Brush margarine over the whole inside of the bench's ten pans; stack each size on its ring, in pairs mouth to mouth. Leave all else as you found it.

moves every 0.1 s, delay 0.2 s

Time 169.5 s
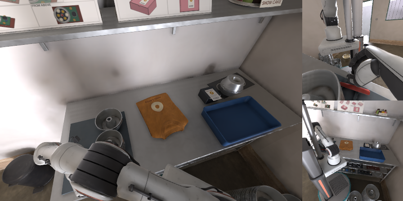C550 R451676277563576518544484412028t521542676i534591678m509591678r486557594l469556585e474579265 E526550

R502499501
R503500502
hold
R503500501
R502500500
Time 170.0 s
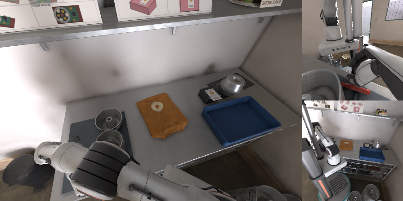C550 R451677277563576517544483412028t521542676i534591678m509591678r486557594l469556585e474579265 E526550

hold
hold
R498503505500498500500
R495507511500497500500
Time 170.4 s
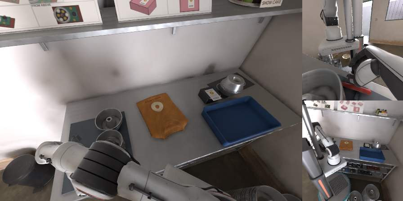C550 R452677277563576517544483412028t521542676i534591678m509591678r486557594l469556585e474579266 E526550

R493511514500496500500
R492514515500496500500
R494515511500497500500
R497514508
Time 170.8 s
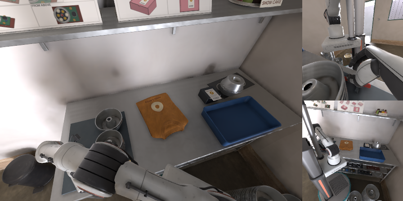C550 R449680281563575519547483413028t521542676i534591678m509591678r486557594l469556585e472584267 E526550

R499513505
R499513503500499501500
R500509501
hold
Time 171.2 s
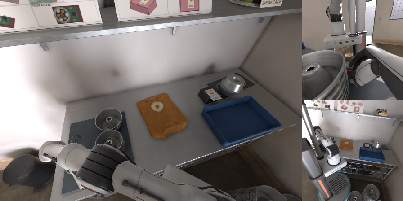C550 R447687285563575521549482415028t521542676i534591678m509591678r486557594l469556585e470592268 E526550

R502501500
Rt498498501
hold
Rt497498501
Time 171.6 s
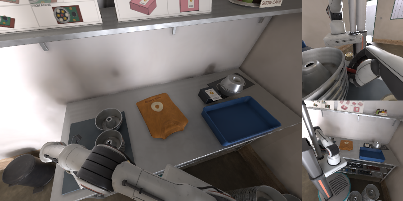C550 R447688285562575521550483415027t523543676i534591678m509591678r486557594l469556585e469593268 E526550

Rt497497501
Rt498503500i500496500m500495499
Rt498504500m500494500
Rt498504500i500495500
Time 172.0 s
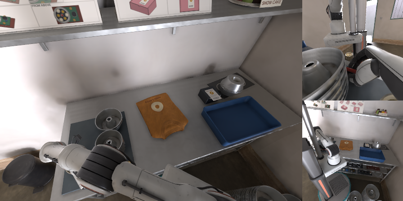C550 R447688286562576521550483415026t523544677i534591678m509592678r486557594l469556585e469593268 E526550

Rt498505500i500495500m500494500
Rt499505500i500495500m500494499
Rt499505500i500495500m500493499
Rt499501500i500499500
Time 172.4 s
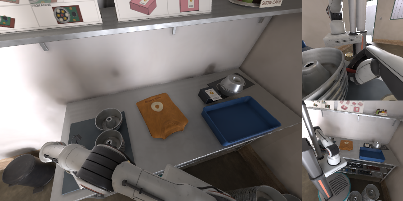C550 R447688285562576521550483415017t522548677i534585678m509588679r486557594l469556585e469593269 E526550

Rm499493499
Ri500501500m499492499
hold
Rm499492499
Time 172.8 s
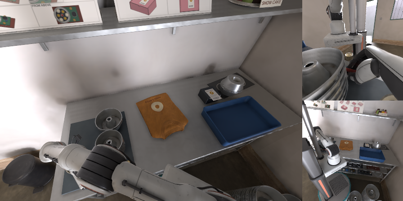C550 R447688285562576520550482415015t522549677i534584678m510586679r486557594l469556585e469593269 E526550

Rm499491498
hold
Rm499490498
hold
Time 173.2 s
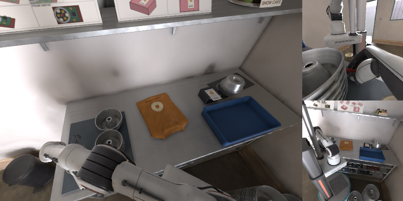C550 R446688285562576520550482415014t521549677i534584678m510584680r486557594l469556585e469593269 E526550

Rm499490498
Rt500505499i500497499m499493497
Rt501515496i499492498m499488495r500500497l501500498
Rt503524492i498488496m498484492r500500496l501500496
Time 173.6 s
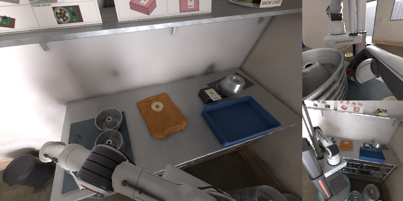C550 R446688285562576520549482415013t521549677i534584678m510583681r486557594l469556585e469594269 E526550

Rt503526490i497486495m498480491r500500496
R502498503r500500496l501501496
R501485503i497486495m498480491r500500496l501501496
R497474498501503503500t503524491m498483492r500501496
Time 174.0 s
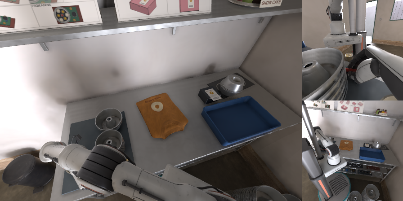C550 R446688285562576520549481415007t521554676i534582678m510583680r486557590l470556581e469594269 E526550

R487471490500508509500i498488496m498485493r500501496l500501497
R478475485500513515500t503527489i497487495m499484492r500501496l500501497
R471480485500517519500t503524491i498489496m499486493r500501496l500501497
R467481490499519521500t503527490i497487496m499485493r499501497l500501497
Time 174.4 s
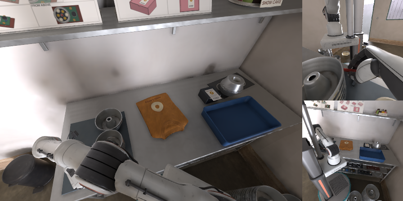C550 R444680283559579517546485412007t521553676i534581678m509580679r486558585l470557577e472586268 E526550

R465480498500518523500i498487495r499501497
R464475505502517524500r499502498l500501498
R463466511504516525500
R463459515505514526500
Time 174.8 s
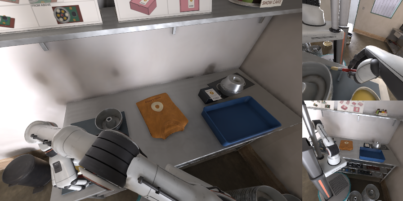C550 R426671279532595505522498402007t521553676i534581678m509580679r486559580l469559573e480573269 E526550

R462457516506513527500
R462463516507512526500
R465475516506511523500
R471487514505509518500
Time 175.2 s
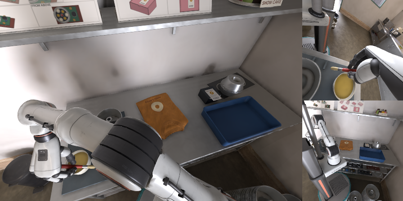C550 R407655285497599510499510401006t521553676i534580678m509580679r486560580l469560572e491558268 E526550

R480496510504506512500
R488500506503504508500
R495501503
hold
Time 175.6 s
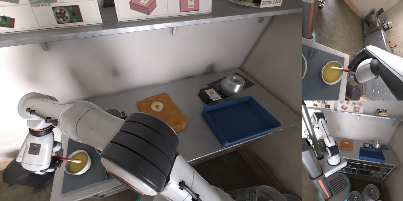C550 R395650290478596518486515402006t521553676i534580678m509580679r486560580l469560572e497553266 E526550

Rt502522492i497490496m499488494r500502499
R502499500500500501500t501519493i497492497m499489495
hold
Ri498491497
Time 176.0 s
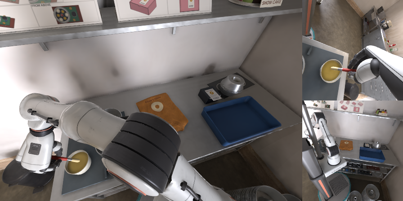C550 R394650291475595520483516403007t521552676i534581678m509580679r486561579l469560572e498552266 E526550

R502505500501499499500
R504518501504498496500
R505526502506498495500
R501523500t502521493i498490496
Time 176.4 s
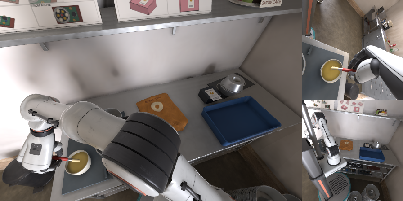C550 R394652291476595521484517403007t521552676i533581678m509580679r486561579l469560572e498552266 E526550

R495514498501499500500t502523492i498489496m500488495
R487506496t502526491i498487496m499486494
R481502494t502521493i498490497m499488495
R479500493t502520493m499487494
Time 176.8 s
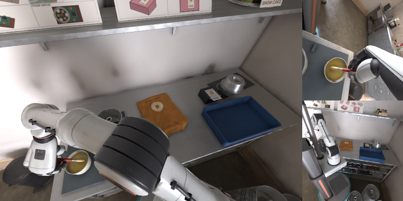C550 R393660292479595524487522403007t521553676i534581677m509581680r486561579l469560572e494555266 E526550

R480499493t503523492i497490496m500486493
R482499495t503525490i497488495m499484492
R486495496t504527490
R496486498
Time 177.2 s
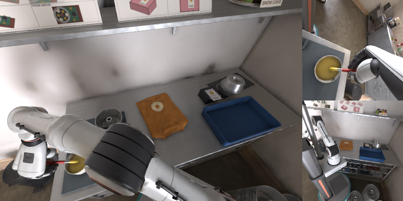C550 R384661289479595524487522403007t520553676i533581678m509581680r486561579l469560572e488561267 E526550

R503477502500501502500t503525491
R507473508499502504500t503522492i498489496m500487494
R510476514497505506500t502518494i499491497m500489495
R514481522497508508500
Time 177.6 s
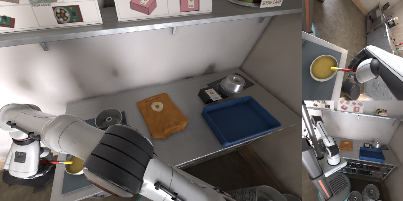C550 R382654289478594525486522403007t520553676i533581678m508581680r486561579l469560572e488561266 E526550

R517485528497511510500
R518488531497512512500t502521492i498489496m499488494
R519491532498513512500t502524491i497488495m499486493
R518494531499513512500t502527490i497487495m499485493
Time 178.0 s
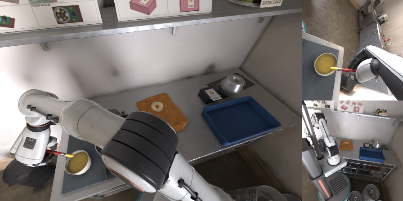C550 R387646298469592524471515406007t521553676i534581678m509581680r486561579l469560572e497553267 E526550

R518497529500514511500
R517499527500514511500
R518499526500514511500
R518499525501514510500
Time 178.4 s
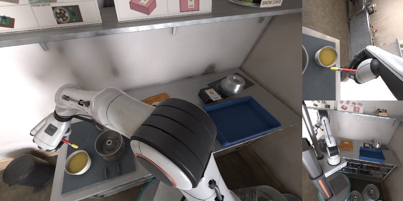C550 R393644310459587529453507412007t520553676i533581678m509581679r486561579l469560572e509545268 E526550

R518498524501515509500
R518496523501515509500
R519494524501515509500
R519493524502515508500
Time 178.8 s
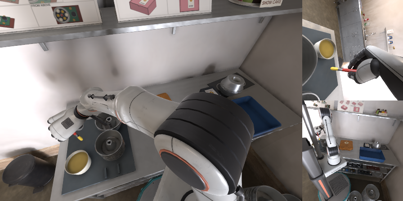C550 R401643323453579540432497427006t520553676i533581678m509581679r486561579l469560572e518541266 E526550

R519492525503516507500
R519491525503517505500
R520492526503518503500
R520494527503518501500
